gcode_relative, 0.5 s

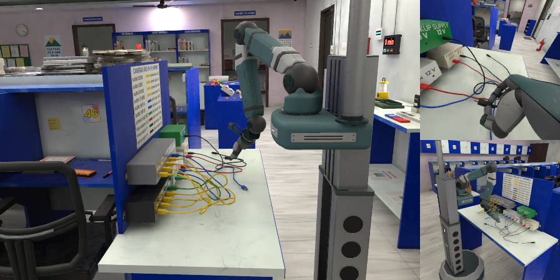R 312 -285 82, 55 9 -83, -10 -98 -17, 2, tips 18 34 106, 18 57 108, 7 45 63. Base. Camera 249 1182 546, 10 -97 -24, -100 -9 -3

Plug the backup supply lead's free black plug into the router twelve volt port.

G91 G1 X-51.0 Y-54.1 Z-9.9 A8.8 B5.6 C-11.1 S0.0
M100 (thumb) 0.6 5.0 -1.9
M100 (index) 0.7 -3.1 -2.0
